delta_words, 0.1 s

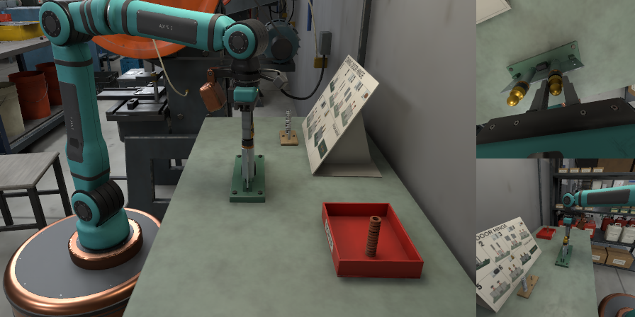R 16 338 889, 0 100 0, -16 0 -99, 26. Camera 498, -1 42 91, 100 2 0

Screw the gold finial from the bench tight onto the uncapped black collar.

R up 1 cw 2 close 10
